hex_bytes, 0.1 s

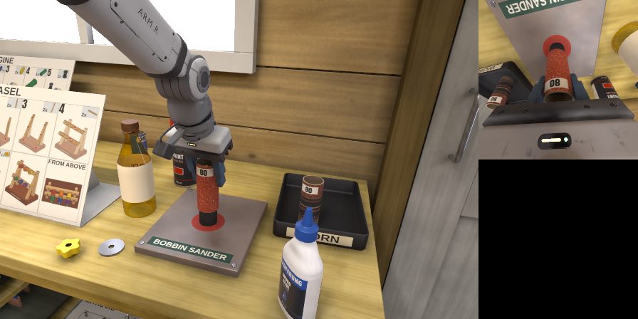R -55 296 567, 14 94 31, -92 1 39, 44. Camera 418, 1 41 91, 100 -2 0

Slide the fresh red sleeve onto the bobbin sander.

82C800879800800800A07
